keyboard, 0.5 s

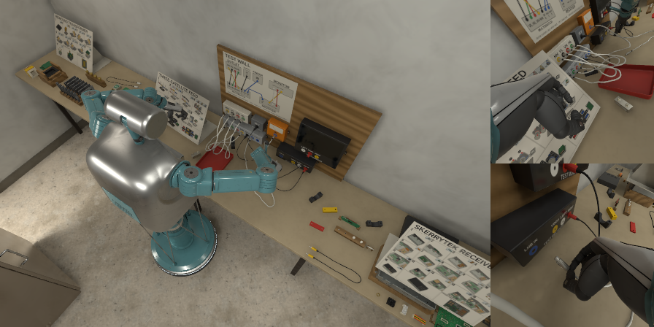R 169 1362 845, -2 89 45, 85 26 -47, 0, tips 17 38 107, 19 53 109, 6 46 62. L -372 1234 1071, 11 96 -24, -91 0 -40, 10, tips 17 -29 106, 18 -65 108, 6 -43 74. Base. Camera 1418, 0 84 54, 100 -1 0

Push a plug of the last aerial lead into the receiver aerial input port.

R> d8 f6 w12 e3 thumb -2 -9 8 index -2 8 8 middle 0 0 -1
